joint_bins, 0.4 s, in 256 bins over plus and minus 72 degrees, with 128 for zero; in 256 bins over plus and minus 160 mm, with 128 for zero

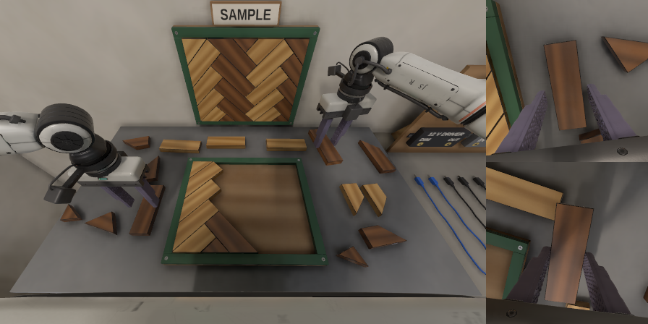R joints 82 40 -79 76 -98 94 25, 556 -273 88, 0 0 -100, 16 -99 0, 49. L joints 108 65 -121 126 88 -74 -121, 358 277 56, 0 0 -100, 0 100 0, 59. Torso joints 385. Base. Head 0 52. Camera 146 0 498, 62 0 -78, 0 -100 0

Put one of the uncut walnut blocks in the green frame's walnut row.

124 123 128 158 127 131 144 78 128 128 128 128 127 128 128 118 130 128 128 128 128 128
